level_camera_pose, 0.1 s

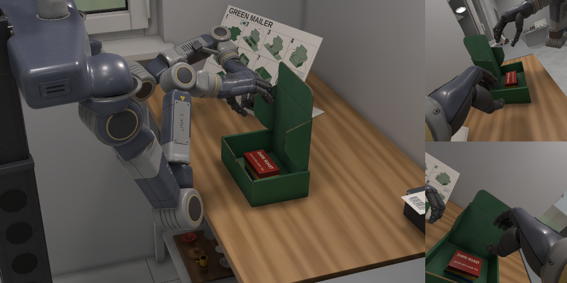R 101 739 1476, 48 84 26, 80 -53 26, 50, tips 15 14 125, 21 79 126, 4 79 126, -12 80 121, -28 82 109. L 72 834 1666, 1 84 -55, -59 45 67, 34, tips 15 -23 124, 21 -71 125, 4 -72 125, -13 -72 122, -27 -74 109. Base. Camera 1769, 0 50 87, 100 0 0
R525685619548584526580447526050t500500500i500500500m500500500r500500500l500500500 L518708667501584445441545567034t500500500i500500500m500500500r500500500l500500500 B500500500

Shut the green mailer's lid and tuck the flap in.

R525678619555579528575439524051l500499500 L517711664515581443459558571034m500501500r500501500
